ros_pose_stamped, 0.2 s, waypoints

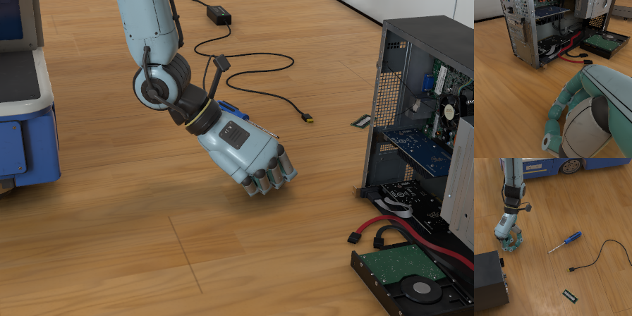R 377 623 6, -26 48 -84, 88 47 0, 0, tips 20 43 128, 23 62 130, 8 53 77, -12 50 68, -26 50 62. Camera 1283 236 573, -83 29 -47, 32 95 3
pose: {position: {x: 0.3766, y: 0.6232, z: 0.0059}, orientation: {x: -0.493, y: -0.823, z: -0.144, w: 0.244}}
gripper: {position: 0.0000}
thumb: {thumb_x: 0.0205, thumb_y: 0.0433, thumb_z: 0.1281}
index: {index_x: 0.0229, index_y: 0.0616, index_z: 0.1302}
middle: {middle_x: 0.0077, middle_y: 0.0531, middle_z: 0.0765}
ring: {ring_x: -0.0118, ring_y: 0.0502, ring_z: 0.0682}
little: {little_x: -0.0259, little_y: 0.0496, little_z: 0.0621}

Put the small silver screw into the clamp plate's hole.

pose: {position: {x: 0.3778, y: 0.6238, z: 0.0062}, orientation: {x: -0.467, y: -0.850, z: -0.137, w: 0.201}}
thumb: {thumb_x: 0.0209, thumb_y: 0.0471, thumb_z: 0.1264}
index: {index_x: 0.0235, index_y: 0.0576, index_z: 0.1282}
middle: {middle_x: 0.0077, middle_y: 0.0532, middle_z: 0.0770}
ring: {ring_x: -0.0119, ring_y: 0.0505, ring_z: 0.0679}
little: {little_x: -0.0254, little_y: 0.0491, little_z: 0.0624}
